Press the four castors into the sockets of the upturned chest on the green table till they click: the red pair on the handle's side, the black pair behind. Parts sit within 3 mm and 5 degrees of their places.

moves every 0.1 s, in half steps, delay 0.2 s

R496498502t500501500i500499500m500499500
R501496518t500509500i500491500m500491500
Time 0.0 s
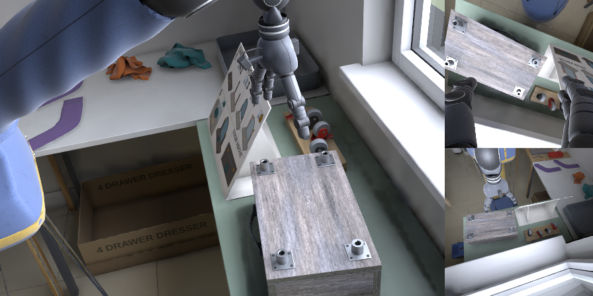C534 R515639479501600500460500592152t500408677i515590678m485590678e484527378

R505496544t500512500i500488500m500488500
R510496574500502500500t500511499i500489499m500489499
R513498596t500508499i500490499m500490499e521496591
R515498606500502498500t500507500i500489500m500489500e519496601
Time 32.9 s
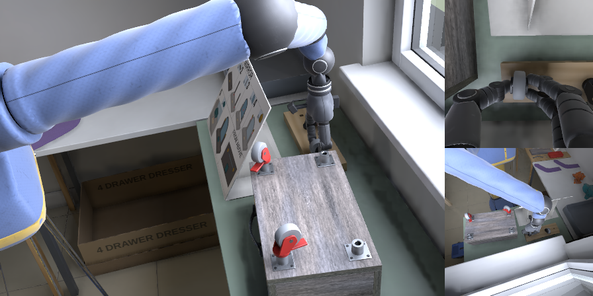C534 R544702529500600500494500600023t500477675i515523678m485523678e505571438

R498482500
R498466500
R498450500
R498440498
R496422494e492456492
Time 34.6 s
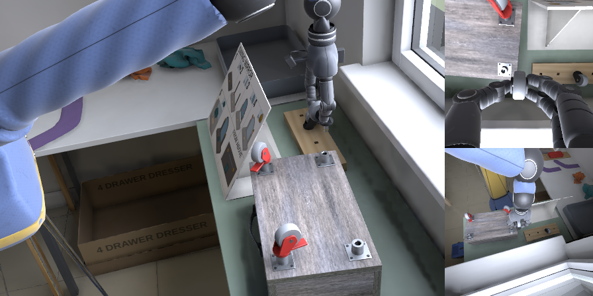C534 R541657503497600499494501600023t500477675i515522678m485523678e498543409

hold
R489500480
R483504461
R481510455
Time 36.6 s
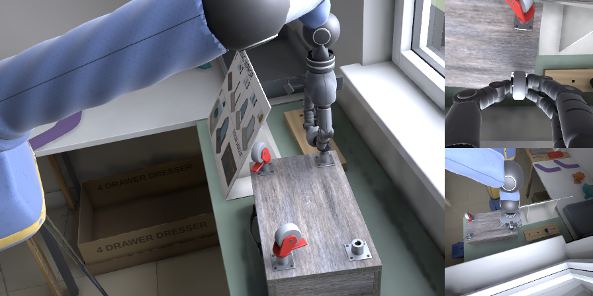C534 R537668492496600499494501600023t500477675i515523678m485523678e498548398

R496518498
R496520498
Rt500527488i500475490m500476490
Rt500528487i500476490m500477491
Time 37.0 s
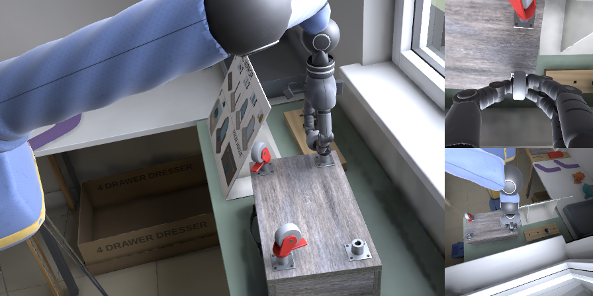C534 R537671492497600499494501600023t500477675i515523678m485523677e499550398

R496508498
R496498498
R496492500
R496488500
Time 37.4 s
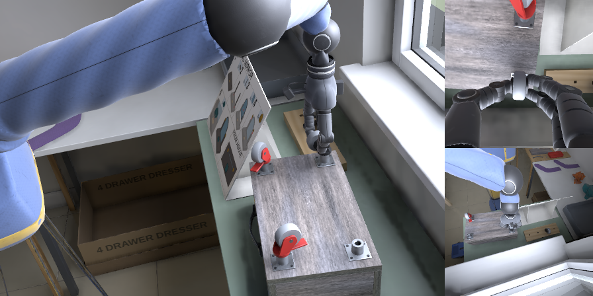C534 R537671492496600499494501600023t500477675i515523678m485523677e499550398

hold
R494488500
hold
R496488500
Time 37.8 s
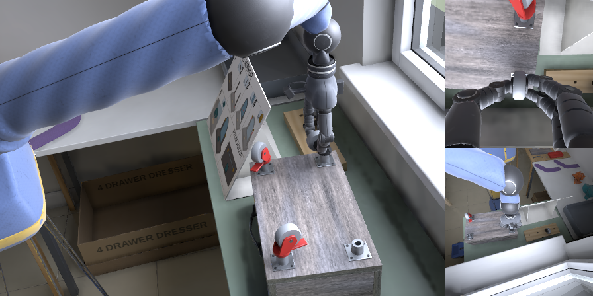C534 R537670492496600499495501600023t500477675i515523678m485523677e499550398

Rt500522491i500482493m500482493
R496492500t500508497i500494498m500494498
R496496500t500499500i500501500m500501500
Rt500498500i500502500m500502500
Rt500497500i500503500m500503500
R498498500t500496500i500503500m500503500
Rt500493501i500507500m500506500
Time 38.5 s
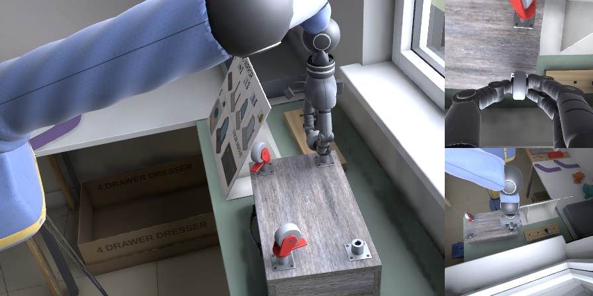C534 R537670492496600499495501600028t500475675i515525678m485526678e499550398

Ri500505500m500505500
hold
hold
Rt500499500
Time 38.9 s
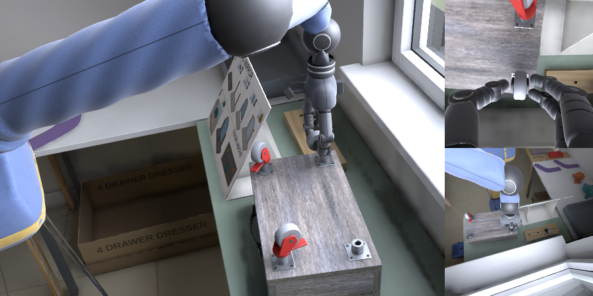C534 R537670492496600498495501600039t500469676i515531678m485531678e499550398

R496482502e498492502
R496454502e492474500
R498434516
R501430540
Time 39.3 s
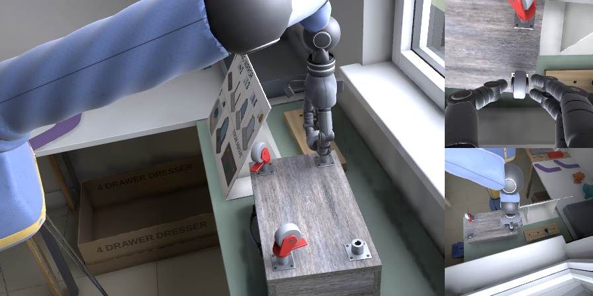C534 R537668492496600499494501600042t500467676i515532678m485532678e499549398

R504452570
R507490594500500498500e509500592
R505522606e511516602
R505534606500502498500
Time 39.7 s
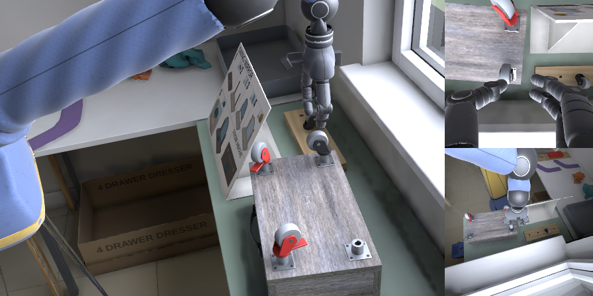C534 R538657502496600499494501600042t500467676i515532678m485532678e498543405

R505538602
R505540600502502496500
R505544600e503540598
R505548598502502496500e499544600
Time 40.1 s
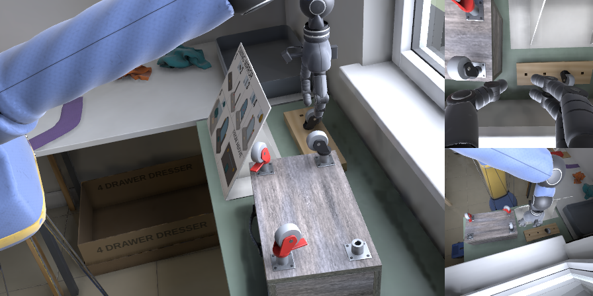C534 R540664525496600498496502600042t500467676i515532678m485532678e500547428

R505550600e493546602
R505552598502502496500
R505552598502502496500
R507552596502502496500
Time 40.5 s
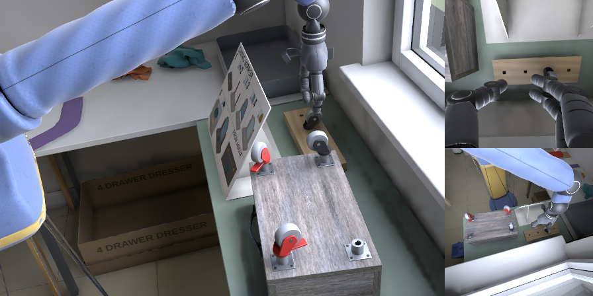C534 R542675546498600499497501600042t500467676i515532678m485532678e499555450

R505548586
R502538566
R501522540
R500508516
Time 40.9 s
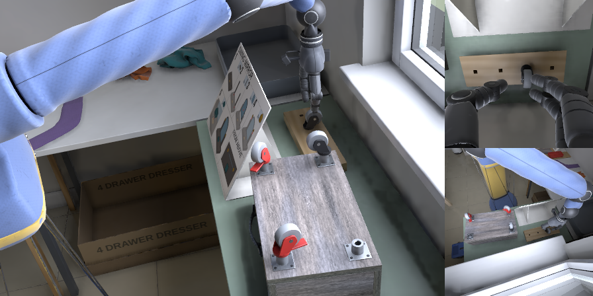C534 R544686566498600499498501600042t500467676i515532678m485532678e495567472

hold
hold
hold
hold
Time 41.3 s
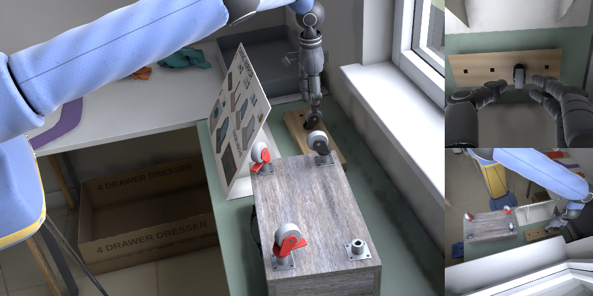C534 R545689569499600499498501600042t500467676i515532678m485532678e494570478

hold
R498498500
R498498500
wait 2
R496516500500498498500
R496532498502496498500
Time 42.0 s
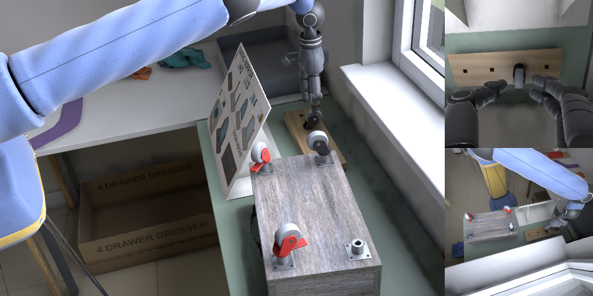C534 R545689570499600500498500600042t500467676i515532678m485532678e494571478

R496538498502496500500e500526510
R498532500t500503500i500497500m500496500
R496526502t500507499i500494499m500495499
R496526500t500502500i500497500m500498500
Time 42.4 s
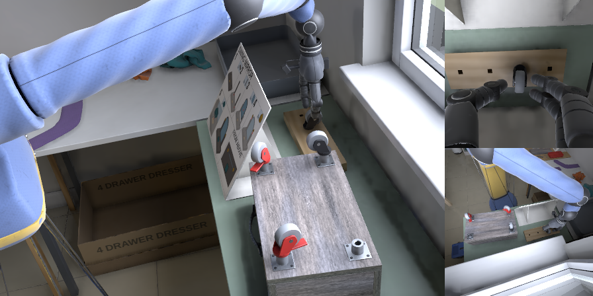C534 R545695569500600500496500600042t500467676i515532678m485532678e494573477

R498522500t500508498i500493499m500494499
R498520500t500499501i500501501m500500501
Rt500498501
hold
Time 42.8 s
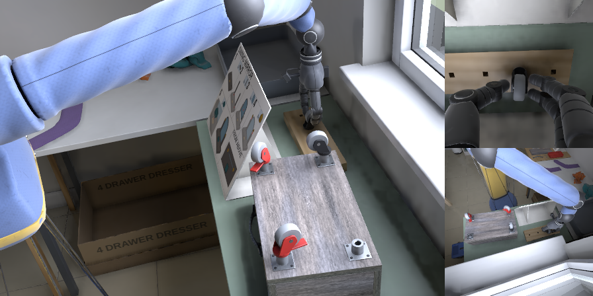C534 R545701569500600500496500600033t500472676i515527678m485528677e494577478

R496496500i500501500
Rt500504500i500495500m500496500
R498498500t500505500i500494500m500495500
Rt500505500i500494500m500495500
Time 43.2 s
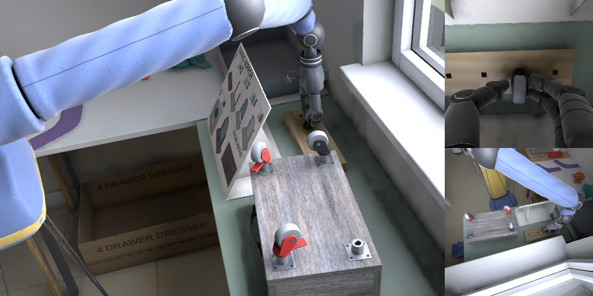C534 R545703569500600500496500600035t500470677i515528678m485528678e495578478

Rt500505500i500494500m500495500
Rt500506498i500495498m500495498
Rt500517493i500486495m500487495
Rt500528487i500478491m500479492
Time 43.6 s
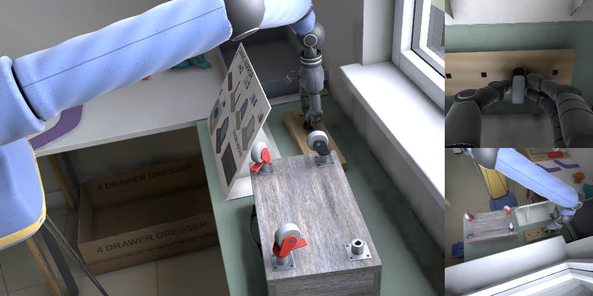C534 R545703569500600500496500600027t500474677i515523679m485524679e495578478

Rt500531485i500475489m500476490
hold
hold
Ri500475490
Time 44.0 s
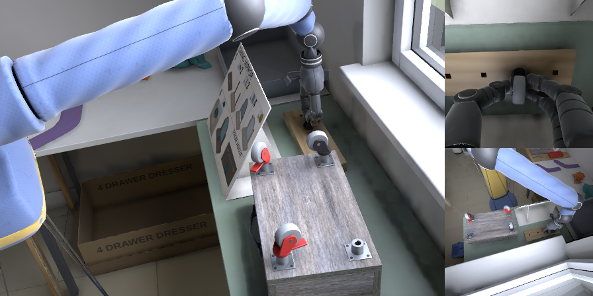C534 R545703569500600501496499600023t500477676i515522678m485523678e495578478

hold
R498494500
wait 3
R496480498
R496462498
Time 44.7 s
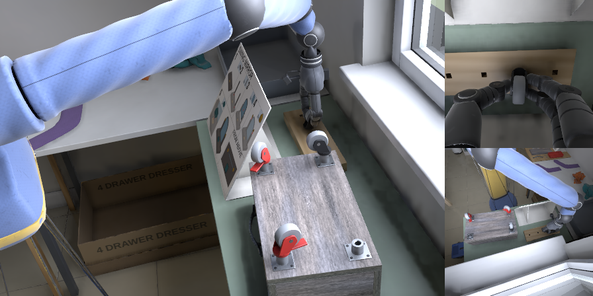C534 R545702569500600501496499600023t500477676i515522678m485523678e495578478

R498444490
R497436480
R497424460e507450464
R498414440
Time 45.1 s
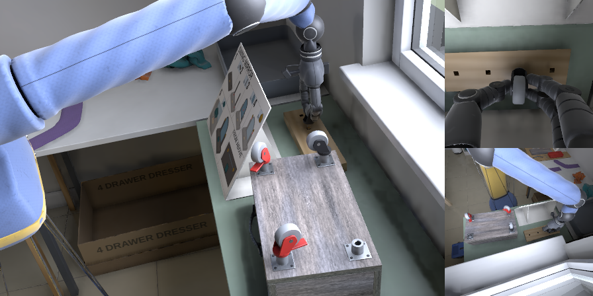C534 R545696568500600501496499600023t500477676i515522678m485523678e495574475

R498414428
R500420422498500500500
R499424418
R497426416e504450424
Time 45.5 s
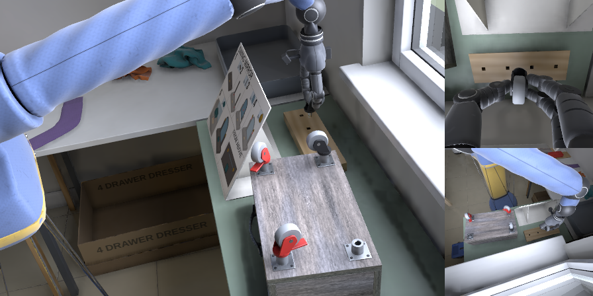C534 R545679557501600501496499600023t500477676i515522678m485523678e498561461

R497428414e500450422
R497432412e500458422
R499436408e497464418
R499438404498500500500e495466414
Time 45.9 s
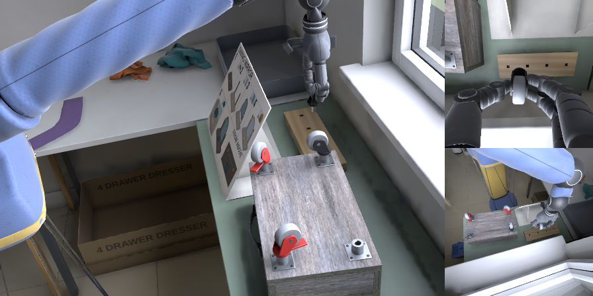C534 R545663538501600501496499600023t500477676i515522678m485523678e499548441

R499444404e491470412
R499446402e489472412
R499454398e487478412
R499458396e483478412
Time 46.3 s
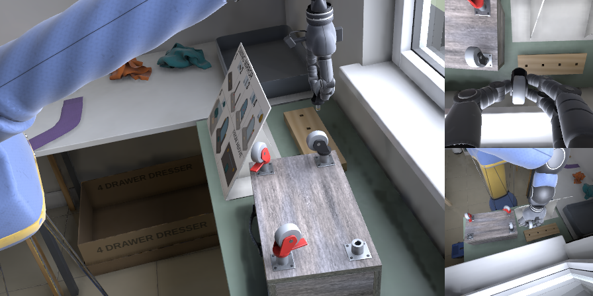C534 R545650518502600501496499600023t500477676i515522678m485523678e497539421

R499464396498500500500e474462419
R499470392e470464419
R499476394e475484415
R499486390e479502411
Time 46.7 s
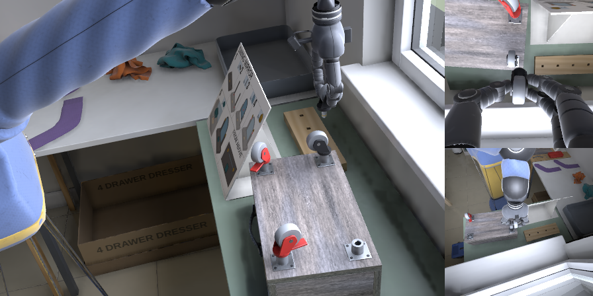C534 R545642495502600501496500600023t500477676i515522678m485523678e492532400

R501494390498500500500e479508411
R499502390e477514411
R499510394e477520415
R497518396e477526419
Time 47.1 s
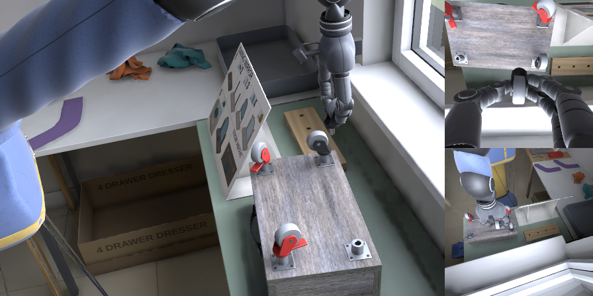C534 R545639471502600501496500600023t500477676i515522678m485523678e486530380

R497528398e478530421
R499536400500500498500
R499546404e484556422
R497552408
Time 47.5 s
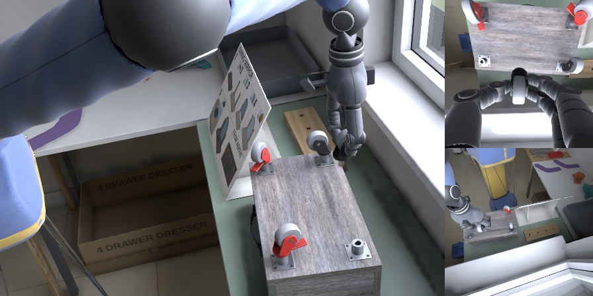C534 R545644447503600501495500600023t500477676i515522678m485523678e480535361

R498546428
R499532452
R497516476
hold
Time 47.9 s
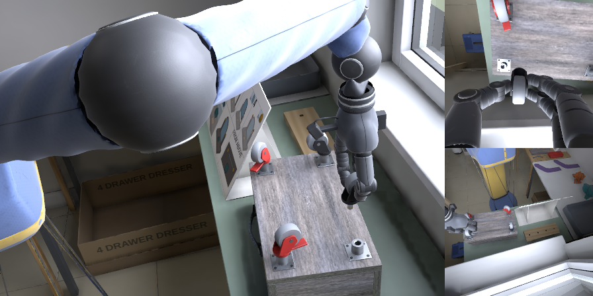C534 R545655428503600501495499600023t500477676i515522678m485523678e476546345

hold
hold
R499500482
R501506464
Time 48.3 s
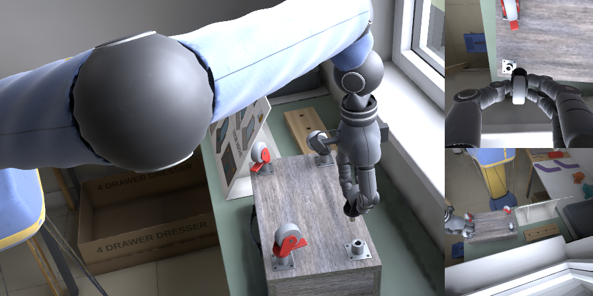C534 R545658425503600501495499600023t500477676i515522678m485523678e475548343

R501514464e491514480
R499518474
R500516488
R498516496
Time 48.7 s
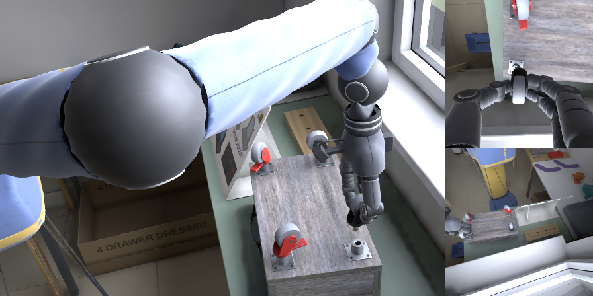C534 R545660419503600501495499600023t500477676i515522678m485523678e473549339

R496514500
R496512500
R496510500
R496508502
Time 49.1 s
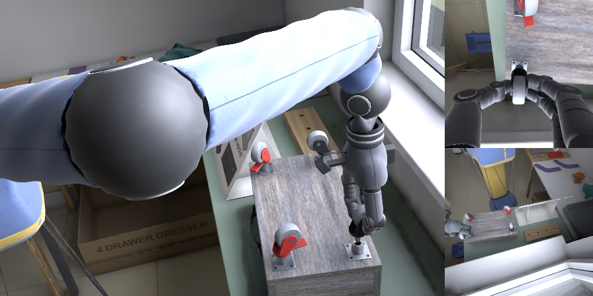C534 R546664417503600501495500600023t500477676i515522678m485523678e473551338

R498504502
hold
hold
hold
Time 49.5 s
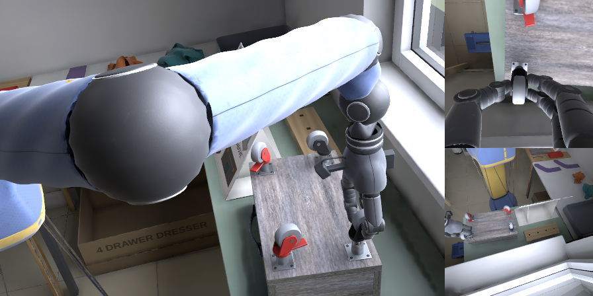C534 R546667417503600501495500600023t500477676i515522678m485523678e474553338

R496504500
R496514500
R496520500t500529487i500474489m500476490
R496520500
R496518500
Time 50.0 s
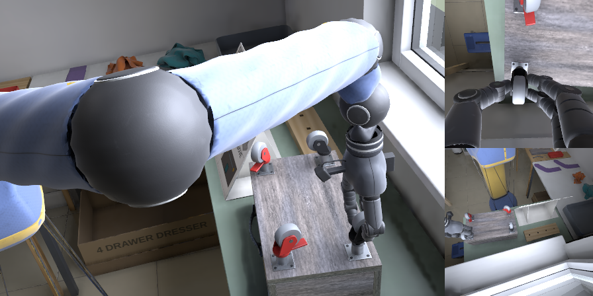C534 R546669417503600501495499600023t500477676i515522678m485523678e474554338

R496520500
R496520500t500530486i500475490m500476491
hold
R496508498e504524496
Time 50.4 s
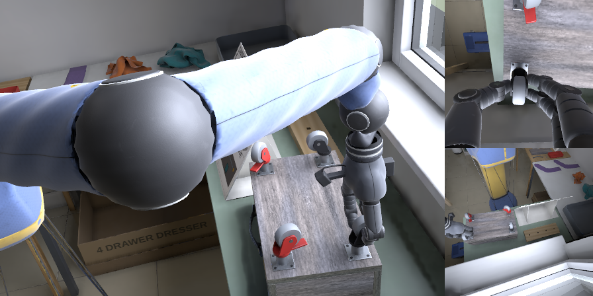C534 R546671417504600501495500600023t500477675i515522678m485523677e475555339

R496498498e502524492
R496492500
R494488500
hold
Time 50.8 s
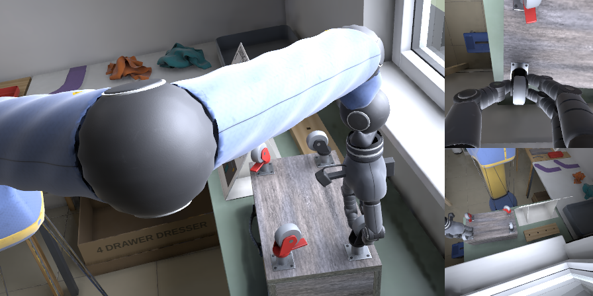C534 R546671417503600501495500600023t500477675i515523678m485523678e475557338

R496488500
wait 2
R496492500t500515495i500487496m500487496
R496496500t500500499i500499500m500499500
Rt500499500i500501500m500501500
Rt500498500i500503500m500503500
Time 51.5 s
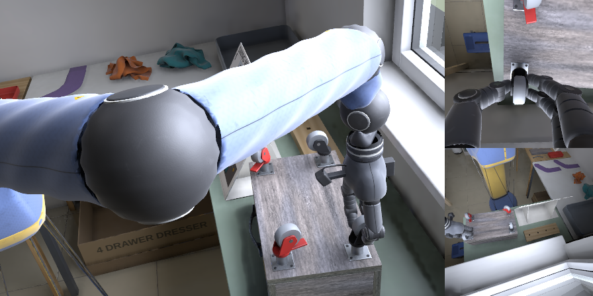C534 R546671417503600501495499600024t500477676i515523678m485523678e474557337

Rt500497500i500503500m500503500
Rt500493500i500507499m500506499
Rt500493500i500507499m500506499
Rt500495501i500505500m500504500
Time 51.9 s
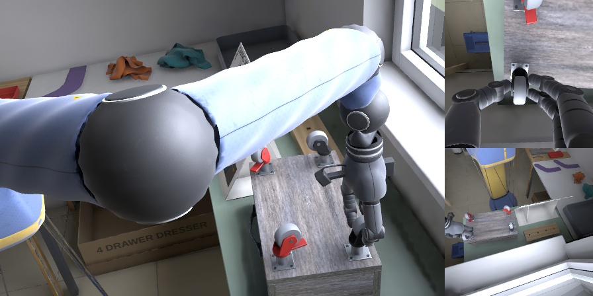C534 R545671417503600501495499600030t500474676i515526679m485527678e474557337

Ri500502500
hold
R498498504t500499500
hold
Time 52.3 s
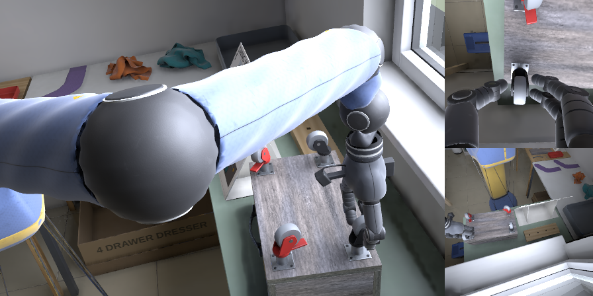C534 R545671417503600501495500600043t500467677i515533678m485532678e474557337

R496496502
hold
hold
hold
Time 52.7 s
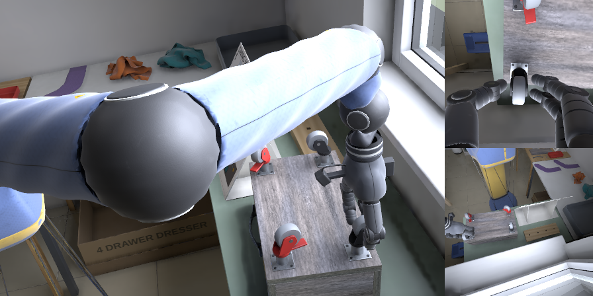C534 R545671417503600500495500600043t500466677i515532678m485532678e475557338

R498474502
R498448502t500496500i500504500m500504500
R494422502t500490500i500510500m500510500
R486410504m500510500e488468500
R470410509e484464498
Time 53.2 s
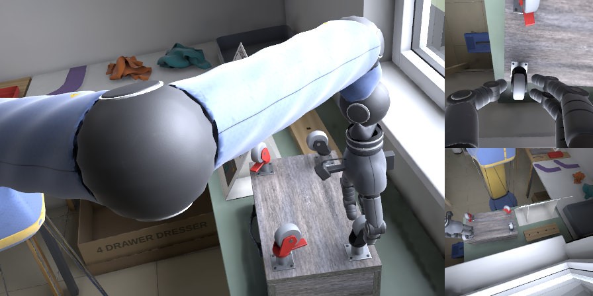C534 R546666417503600501495499600045t500466677i515533678m485533678e474556337

R458418511
R458438509
R464456509
R478478507
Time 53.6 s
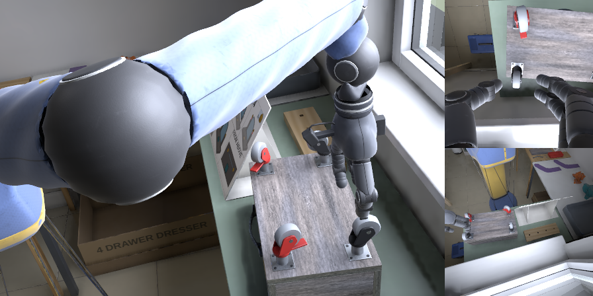C534 R540647419504600501495499600063t500457677i515542678m485542678e469549335

hold
hold
hold
hold
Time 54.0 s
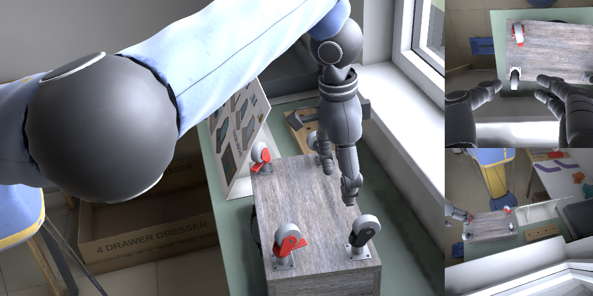C534 R536642420504600501495500600063t500457677i515542678m485542678e468548334

hold
hold
hold
hold
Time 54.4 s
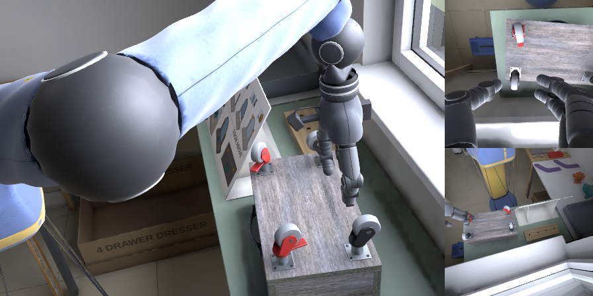C534 R536642420503600501495500600063t500457677i515542678m485542678e468548334

hold
hold
hold
hold
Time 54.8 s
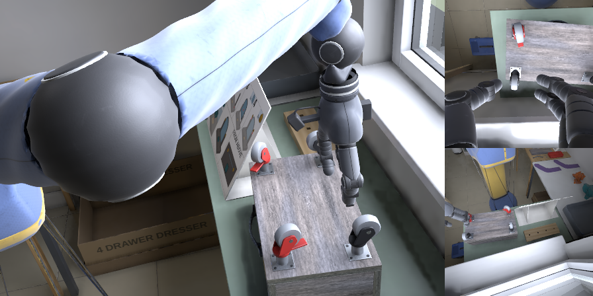C534 R536642420503600501495500600063t500457677i515542678m485542678e468548334

done
